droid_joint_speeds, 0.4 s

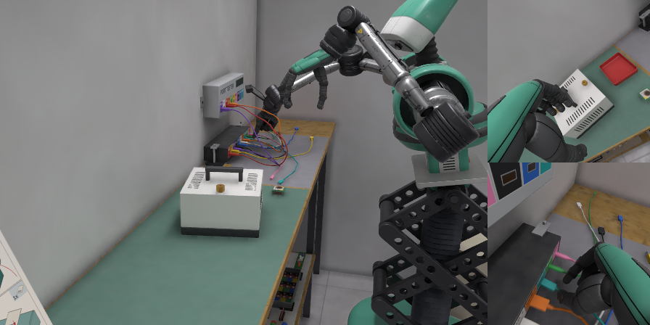R joints 114 39 -120 88 -120 84 -28, 642 -296 55, 41 1 -91, 1 -100 -1, 2, tips 15 34 124, 16 60 125, 7 44 74, -10 40 66, -21 39 60. L joints -29 85 85 131 94 -97 36, 373 332 308, 0 0 -100, -100 0 0, 61, tips 15 -9 125, 21 -85 126, 4 -85 125, -12 -86 122, -27 -87 110. Torso joints 189. Base. Camera 210 1541 538, 24 -92 -30, -97 -26 1

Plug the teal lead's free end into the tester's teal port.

[-0.07, -0.04, -0.01, -0.07, -0.03, -0.05, 0.03, 0.97, 0.000, 0.000, 0.000, 0.000, 0.000, 0.000, 0.000, 0.000, 0.000, 0.000, 0.000, 0.000, 0.000, 0.000, 0.000, 0.00, 0.00, 0.00, 0.00, 0.00, 0.00, 0.00, 0.37, 0.000, 0.000, 0.000, 0.000, 0.000, 0.000, 0.000, 0.000, 0.000, 0.000, 0.000, 0.000, 0.000, 0.000, 0.000, 0.000, 0.000, 0.000, 0.000]
